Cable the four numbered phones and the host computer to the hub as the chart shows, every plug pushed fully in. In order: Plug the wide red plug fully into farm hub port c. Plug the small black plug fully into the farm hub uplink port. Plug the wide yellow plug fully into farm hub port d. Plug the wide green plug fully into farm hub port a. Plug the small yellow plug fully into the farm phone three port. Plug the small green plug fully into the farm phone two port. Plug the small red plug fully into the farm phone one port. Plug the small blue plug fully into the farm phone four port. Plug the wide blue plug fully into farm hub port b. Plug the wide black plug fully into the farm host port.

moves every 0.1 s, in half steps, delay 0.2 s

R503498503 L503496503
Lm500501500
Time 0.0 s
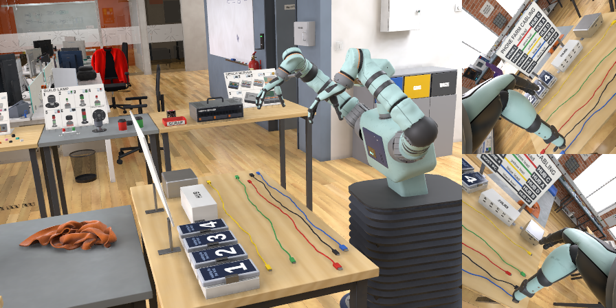C516 R532586727500600500401500487080t513490603i518589604m503590605e581563798 L567581629500600500599500513080t513510603i518411604m503410605e629585591

Li498500500m500516499
Li497500500m500537488
Li496500500m501548468
Li497500500m502537463
Li498500500m501518471
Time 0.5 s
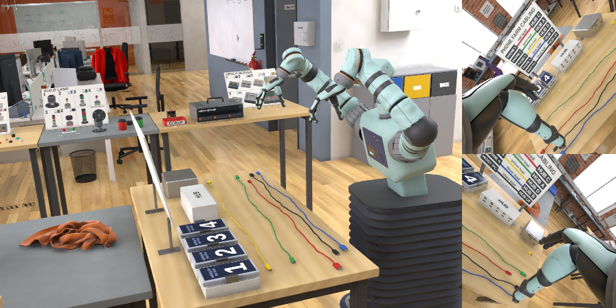C516 R532586727500600500401500487080t513490603i518589604m503590605e581563798 L567580629500600500599500513074t513510603i516411604m503436600e629585591

Lm501505487
Lm500502494
Lm500500496
Rm500499500
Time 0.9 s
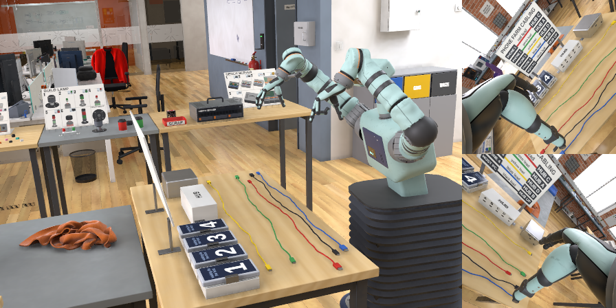C516 R532586727500600500401500487080t513490603i518589604m503590605e581563798 L567580629500600500599500513060t513510603i513411604m505463566e629585591

Ri498500500m500484499
Ri496500500m500463488
Ri496500500m501452468
Ri497500500m502463463
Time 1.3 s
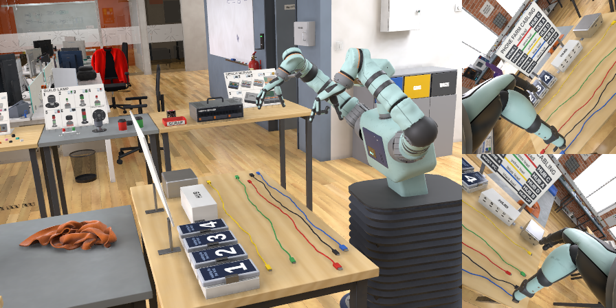C516 R532586727500600500401500487080t513490603i517589604m503581605e581563798 L567580629500600500599500513061t513511603i513411604m505463563e629585591

Rm502482471
Rm501495487
Rm500498494
Rm500500496
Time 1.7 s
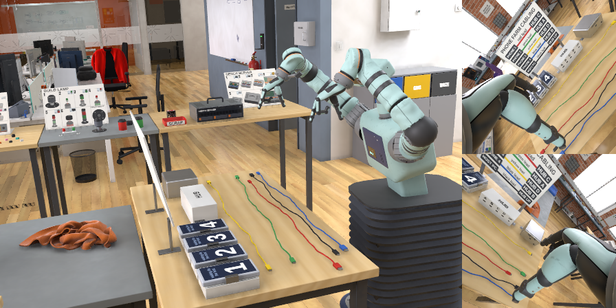C516 R532586727500600500401500487060t513490603i513589604m505537568e581563798 L567580629500600500599500513061t513511603i513411604m505463563e629585591

B504500502
B513499506
B526499511
R490502501 L490502501 B538498516
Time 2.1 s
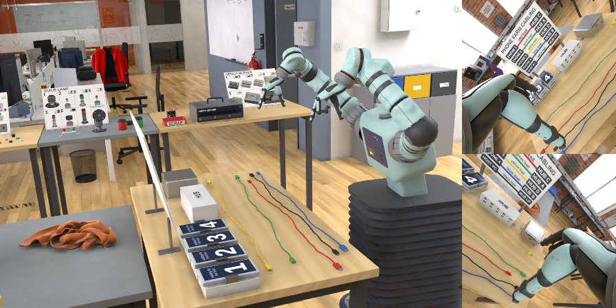C516 R532586727500600500401500487060t513489603i513589604m505537563e580563797 L567580628500600500599500513061t513511603i513411604m505463563e628585591

B546498520
B552498523
B556498524
B555498523
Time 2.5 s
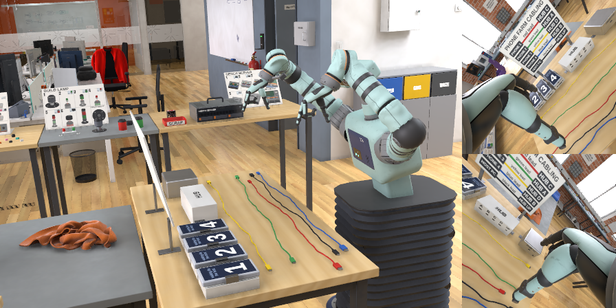C516 R513587718500600500402500482060t513489603i513589604m505537563e561564792 L553581622500600500598500518061t513511603i513411604m505463563e619585588

B551498522
B543498519
B534498514
B522499509
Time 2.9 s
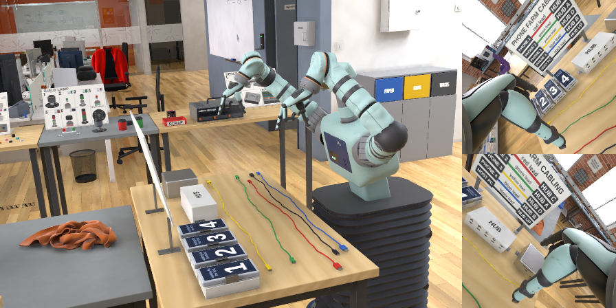C516 R490586704500600500403500475060t513489603i513589604m505537563e533563782 L537581611500600500597500525061t513511603i513411604m505463563e605585582

B509500504
hold
hold
hold
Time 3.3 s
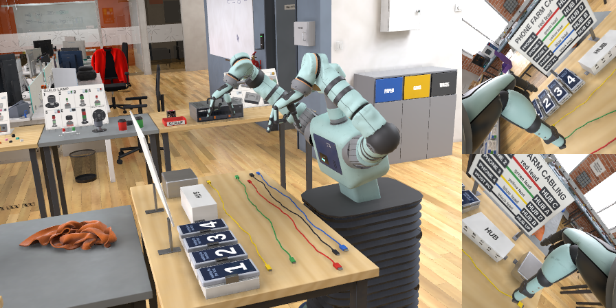C516 R483586700500600500404501473060t513489603i513589604m505537563e521563777 L532581608500600500596500528061t513511603i513411604m505463563e600585580

hold
hold
hold
hold
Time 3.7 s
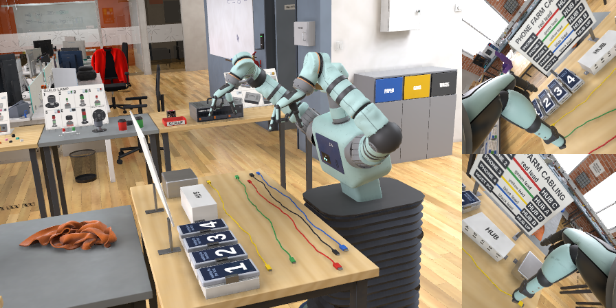C516 R483586700500600500404500473060t513489603i513589604m505537563e521563777 L532581608500600500596500527061t513511603i513411604m505463563e599585580

hold
hold
hold
R500500500499500499500
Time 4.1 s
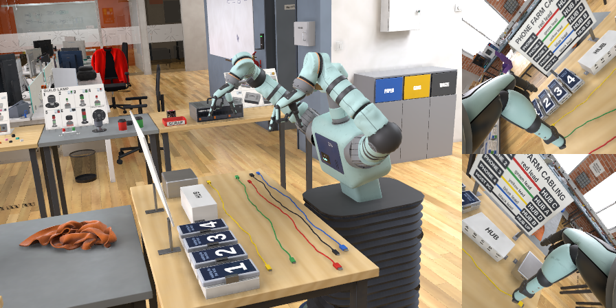C516 R484586700500600500404500473060t513489603i513589604m505537563e521563777 L533580608500600500596500527061t513511603i513411604m505463563e599585580

R504502496493500495500
R512504489485500489500e494508505
R518508484477500483500e495510510
R524510479469502477500e492514512
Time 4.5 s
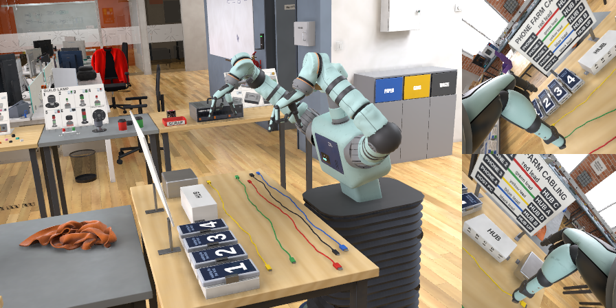C516 R484587699503600496404502473060t513489603i513589604m505537563e521564777 L532581608500600500596500527061t513511603i513411604m505463563e599585580

R528508472462504470500e489520515
R533502465454506461500e489522518
R540496461446510452500e489526523
R546482461440516441500e488530529
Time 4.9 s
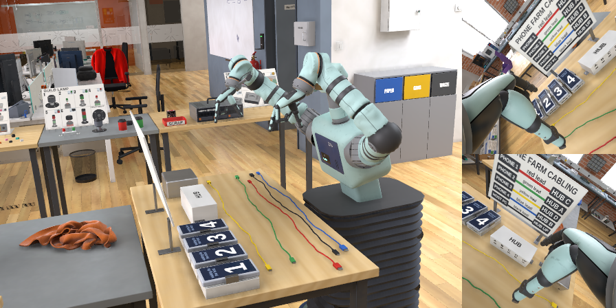C516 R490589692522593472405514473060t513489603i513589604m505537563e520566780 L532581608500600500596500527061t513511603i513411604m505463563e599585580

R547466466435520430500e490532531
R543448470432524418500e491534532
R529430479430530404500e492536534
R510416493430532391500e496536538
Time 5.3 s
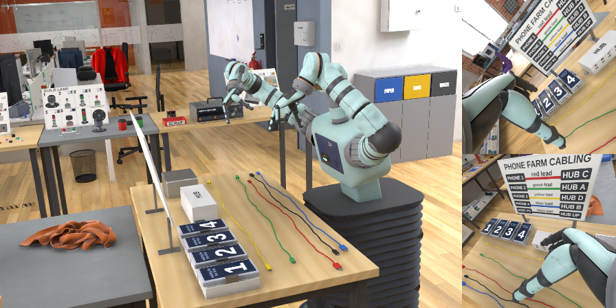C516 R501583682551553432416545471060t513489603i513589604m505537563e518572786 L532581608500600500596500527061t513511603i513411604m505463563e599585580

R488408511429534381500e498540540
R462406529431536371500e498544540
R435418547433536362500e503540540
R413440565432536355500
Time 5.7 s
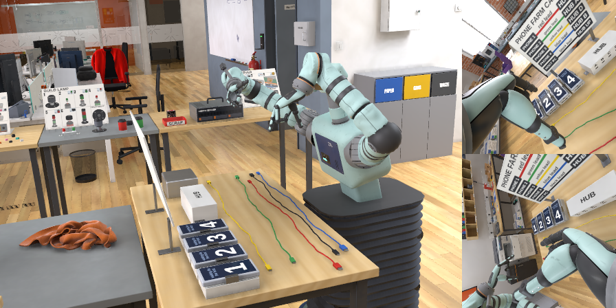C516 R500562680538468413462580454060t513489603i513589604m505537563e518579794 L532581608500600500596500527061t513511603i513411604m505463563e599585580

R395468581433534350500
R386504591433534350500
R391540597433536353500
R405574601436536356500
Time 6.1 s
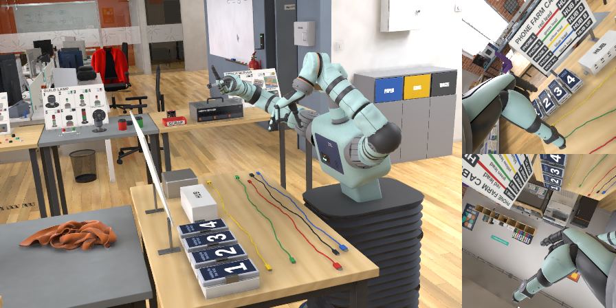C516 R477551696453433442527552419060t513489603i513589604m505537563e520586804 L532580608500600500596500527061t513511603i513411604m505463563e599585580

R424600601438538362500
R449618596442542369500e521520529
R477628591446546377500e521518527
R502630584452550387500e523512525
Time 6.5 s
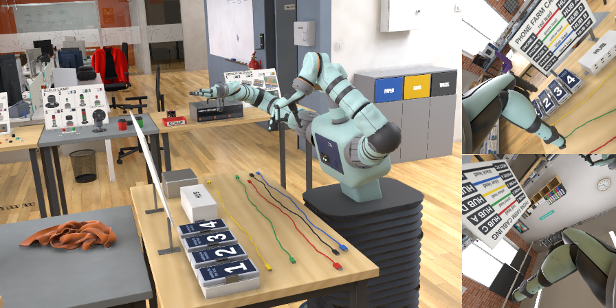C516 R455571719401501483517477404060t513489603i513589604m505537563e525591812 L532580608500600500596500527061t513511603i513411604m505463563e599585580

R521622580459552397500e524504521
R532608578464554406500e527498521
R543594575469554418500e526496517
R547578568474552426500e523496514
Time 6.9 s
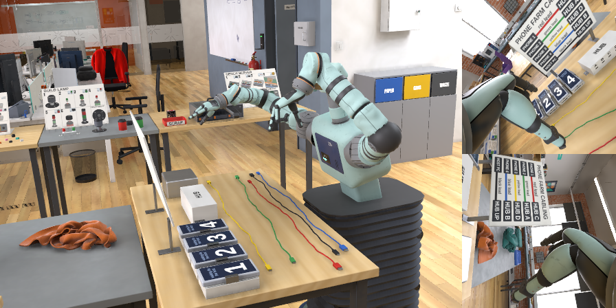C516 R457602738431572502453457423060t513489603i513589604m505537563e531594818 L532580608500600500596500527061t513511603i513411604m505463563e599585580

R549564558481546437500
R545550548486540448500
R542536538490534458500
R537524529492528467500
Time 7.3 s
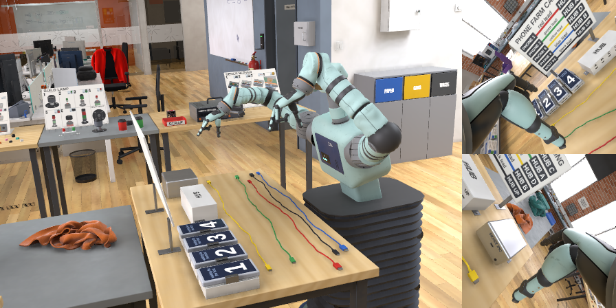C516 R468620751477597503413481454060t513489603i513589604m505537563e538593822 L532580608500600500596500527061t513511603i513411604m505463563e599585580

R526516520496520477500
R515508511498512486500
hold
hold
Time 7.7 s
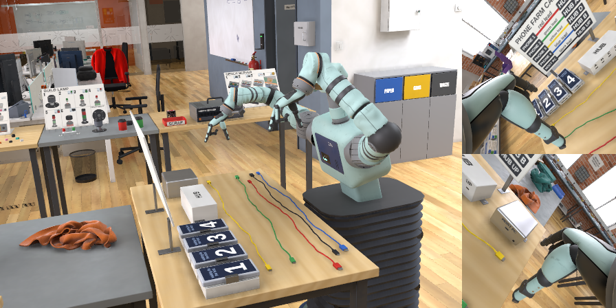C516 R475625757499600500404499472060t513489603i513589604m505537563e541592824 L532580608500600500596500527061t513511603i513411604m505463563e599585580

R503496500
hold
R504496502
R506494500
hold
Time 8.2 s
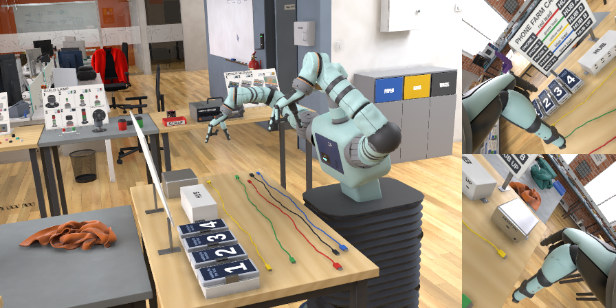C516 R476625757500600500404500473060t513489603i513589604m505537563e541592824 L532581608500600500596500527061t513511603i513411604m505463563e599585580

hold
R499508501t500501500i500499500 L508510491t500499500i500501500
R497522500t500506501i500494501 L514524477t500494501i500506501
R495538497t500509499i499489497 L520538463t500490499i499511497
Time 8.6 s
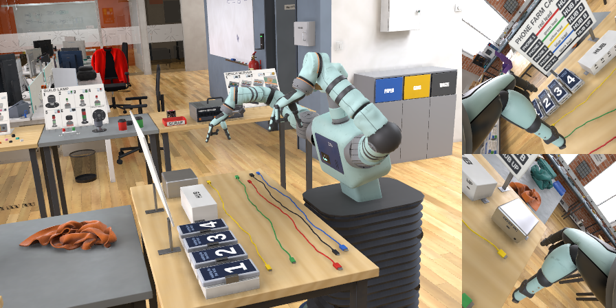C516 R476625757500600500404500473060t513489603i513589604m505537563e541592824 L532580608500600500596500527061t513511603i513411604m505463563e599585580

R493546498t500512494i500485489 L527550452t500488494i499514490
R496540498t500513488i500487487 L530560444t500487488i500513487
R497528500t500511488i501490490 L532566439t500489488i501510490
R499514501t500511491i500490495 L535568437t500489491i501510495
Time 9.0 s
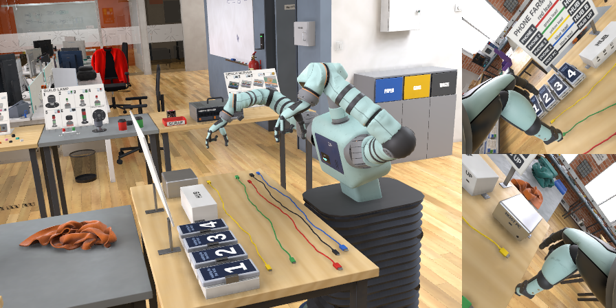C516 R474633757500600500404500473045t513499603i513576602m505537563e540594824 L536589600500600500596500527045t513501603i513423602m505463563e611589578

Rt501511496i501490499 L533566435t501489496i501510499
Rt501510499i500495500 L532566437t501490498i501505499
Rt501504499i501495500 L532570437t500496500i500504500e551504521
Rt500501500 L532570437t500499500i500502500
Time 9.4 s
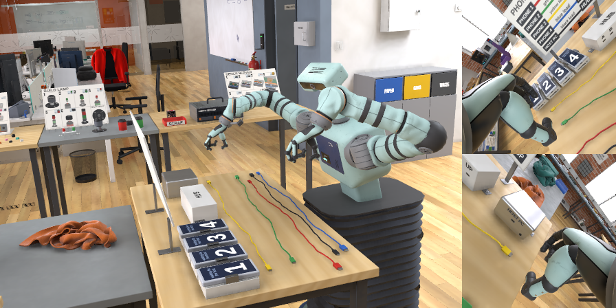C516 R474637757500600500404500473024t513513591i514563591m505537563e540595824 L543605587500600500596500527024t513487591i514437592m505463563e634587584

L532568437
R503498500t500501500i500499500 L533568438t500499500
Rt500500499i500499500 L533568438t500500499i500502499
Rt500503499i500497499m500500499 L532568437t500497499i501504499m500500498
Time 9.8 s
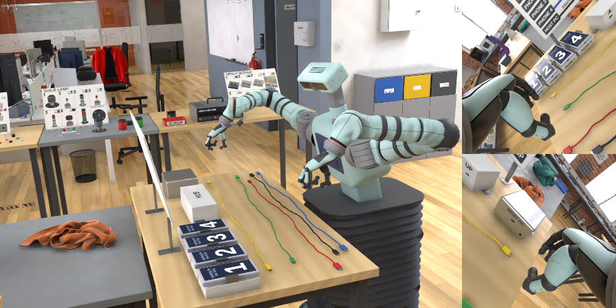C516 R473637757500600500404500473017t514517591i514558591m505537563e539594824 L549621572500600501596500527018t514482591i514440592m505463563e644588589

Rt500502500i499500500m500500499 L532570439t500499500i500499500m501500500
Rt500502500i500499500 L530574444i500499500
Ri500502500m500500501 L525578453m500500501e493516490
Rt500501500i500501500m500500501 L516574470e492516488
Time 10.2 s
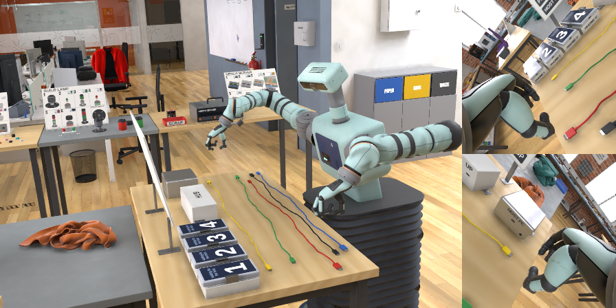C516 R474638756500600500404500473014t514519590i514557591m505537562e539594824 L556637558500600501596500527015t514481590i514443591m505463562e647589590

L509566486
L504550496
L503534500
L501516501
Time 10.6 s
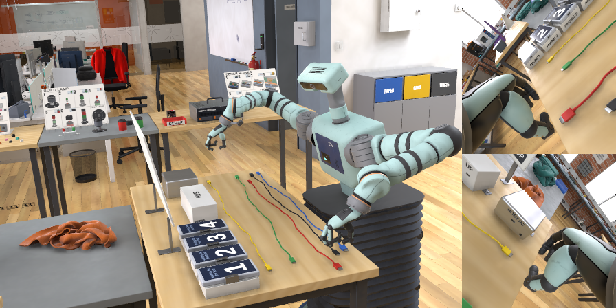C516 R474637756500600500404500473014t514521590i514558591m505537563e539595824 L560654551500600501596500527016t514481591i514441591m505463562e646592588

hold
hold
L501496501
hold
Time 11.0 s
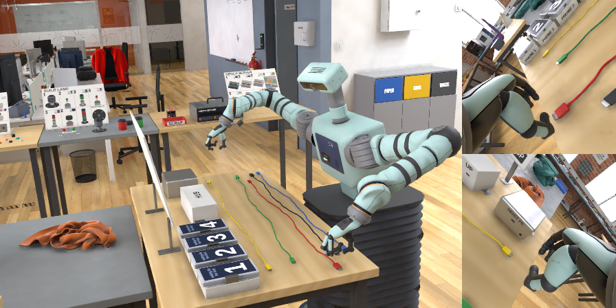C516 R474638756500600500404500473014t514521590i514558591m505537563e539595824 L560659551500600500596500527016t514481591i514441591m505463562e645592587

hold
R501498501
R500498503 L503494503
hold
R501498501
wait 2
L500512508t500498500i500501500
L499526517t500496499i500504499m500500499
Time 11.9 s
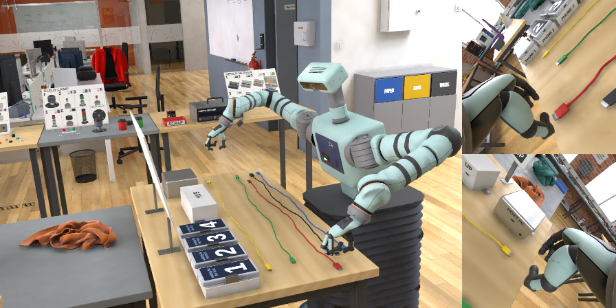C516 R473638757500600500404500473014t514521590i514558591m505537563e539595824 L560659551500600500596500527016t514481591i514441591m505463562e645592587

L499532520499498501500t500499500i500501500m500500499
L501534516t501496499i501503499
L501530510t501501500i500499501m500500501
L500524506m500500501
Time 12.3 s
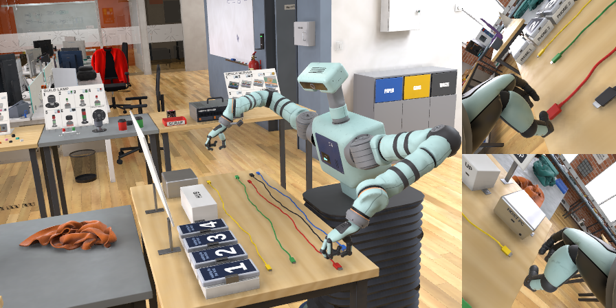C516 R473638757500600500404500473014t514521590i514558591m505537563e539595824 L560664553500600500596500528012t514478590i514443591m505463562e644592587

L501518504
L501512501
hold
L503500500
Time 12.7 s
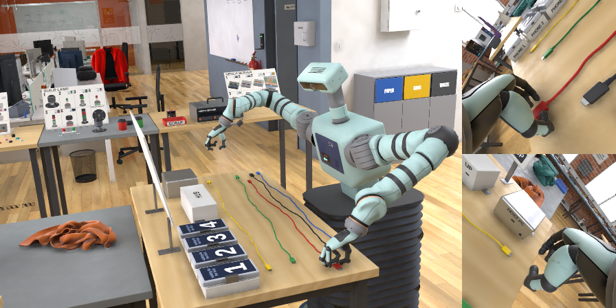C516 R473638757500600500404500473014t514521590i514558591m505537563e539595824 L559671555500600500596500528013t515479590i514443592m505463562e641592585

hold
hold
hold
L503500500501500499500i499499501
Lt500495501i500504501
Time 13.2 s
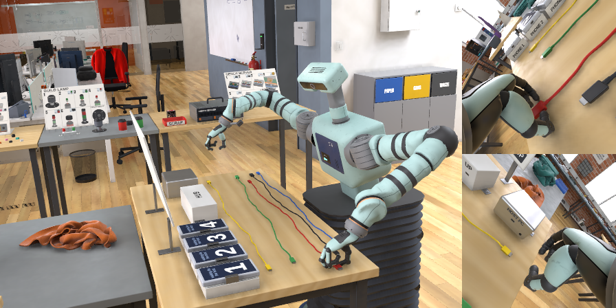C516 R473638757500600500404500473014t514521590i514558591m505537563e539595824 L559671555499600500596501528013t515479590i515443591m505463562e641592585

L503498500
Lt500496500
Lt500497499i501505500
Li501505500
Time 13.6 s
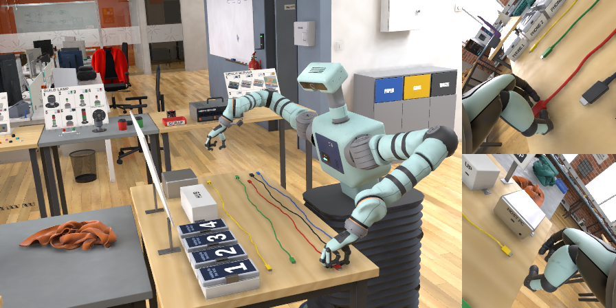C516 R473638757500600500404500473014t514521590i514558591m505537563e539595824 L559671555500600500596500528008t515476591i515445592m505463562e641592585

hold
Lt500501499i500501499
L504500502t500496498i500504498m500500498
Lt501492496i501508496m500500497
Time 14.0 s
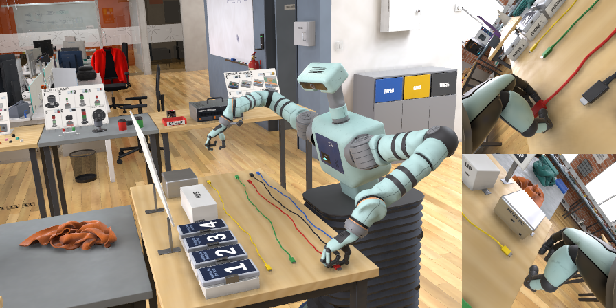C516 R473638757500600500404500473014t514521590i514558591m505537563e539595824 L559671555500600500596500528006t515475590i515449592m505463562e641592585

L503498500t501491496
Lt501490496i502510496m500500497
Lm500500497
hold
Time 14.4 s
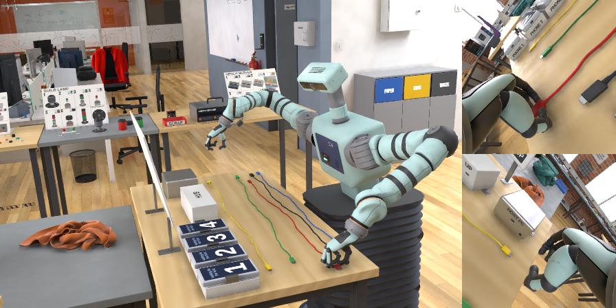C516 R473638757500600500404500473014t514521590i514558591m505537563e539595824 L560671555500600500596500528005t515474590i515449591m505463560e641592585

L501500501m500500497
hold
hold
L501486501t501485493i502514492m500500498
L499472501t502484492m500500498
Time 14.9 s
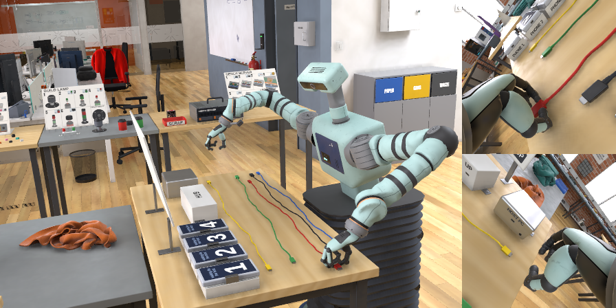C516 R473638757500600500404500473014t514521590i514558591m505537563e539595824 L560671555500600500596500528005t515474590i516449591m505463556e641592585

L488456505500506500500t502483491i502516490
L477444510500514500500i502516490m500499498
L460440515500522500500
L442442519500530500500
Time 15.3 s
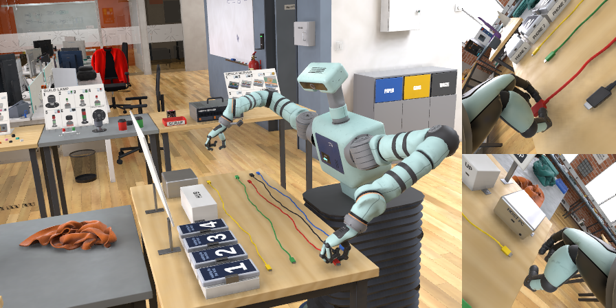C516 R473638756500600500404500473014t514521590i514558591m505537563e539595824 L558666555500600500596500527004t515473590i517449592m505463554e642591586

L434446522500534500500
L432448526500536500500
L433454533500536500500
L437460540501536501500
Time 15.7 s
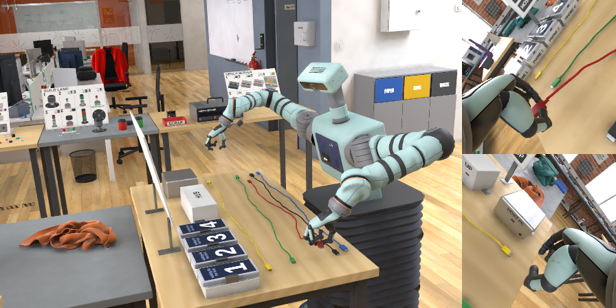C516 R473638757500600500404500473014t514521590i514558591m505537563e539595824 L547654559501600500600499506005t515473590i515449592m505462552e636593582

L443468553500538503500
L450476567499538501500
L455486578500536500500
L458494588501536499500
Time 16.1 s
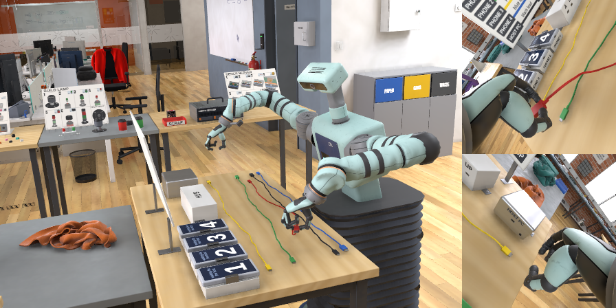C516 R473638757500600500404500473014t514521590i514558591m505537563e539595824 L532646568500600500597500477005t515473590i515449592m505462552e625594578

L461496591501536501500
L462498593501538501500
L462496593501538501500
L462498593500536500500e429500502
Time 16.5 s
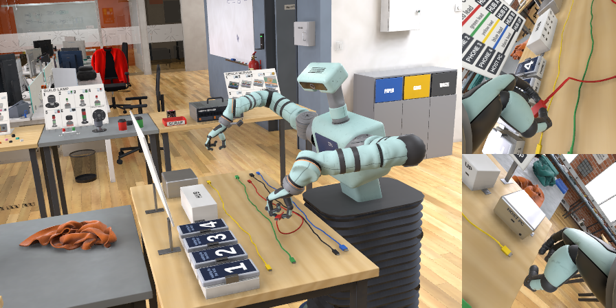C516 R473638757500600500404500473014t514521590i514558591m505537563e539595824 L522644586501600500587499451005t515473590i515449592m505462552e614594576

L462498596500536500500e427496506
L462498598501534501500e421496511
L463500600501530501500
L466500600501528501500
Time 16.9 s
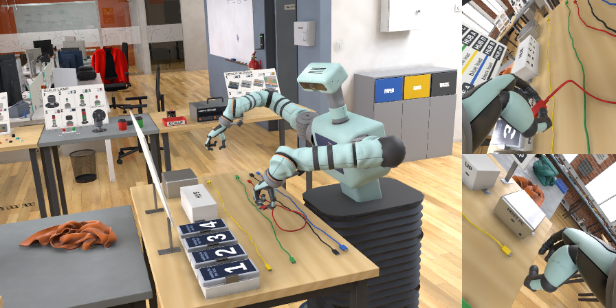C516 R473638757500600500404500473014t514521590i514558591m505537563e539595824 L513645607501600499570499428005t515473590i515449592m505462552e599594576

L469502600501526501500
L472502600500522500500
L470502602500520500500
L470502602501520501500e420502542
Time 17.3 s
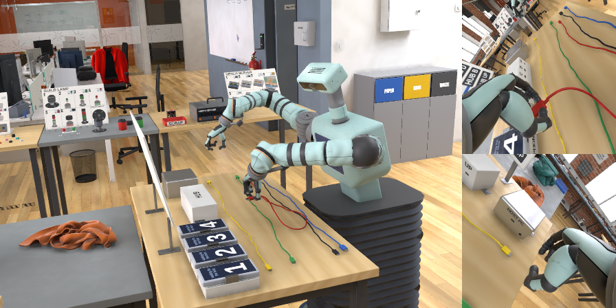C516 R473638757500600500404500473014t514521590i514558591m505537563e539595824 L505645629501600500552499415005t515473590i515449592m505462552e582594580

L472504600501522501500e422504548
L472506600501520501500e423512552
L468514596501520501500e423516561
L464528586501518501500e427526563
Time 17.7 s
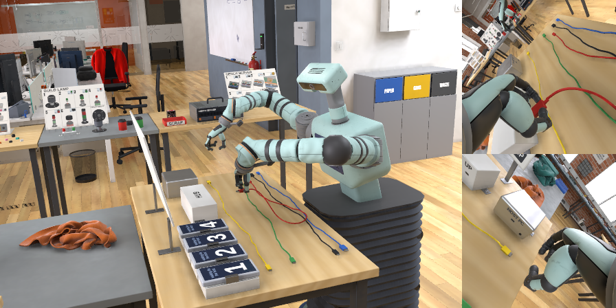C516 R473638757500600500404500473014t514521590i514558591m505537563e539595824 L498647651501600499538499407005t515473590i515449592m505462552e565595589

L466544558501512501500e445536549
L470554527501506501500
L478546506
L489536497
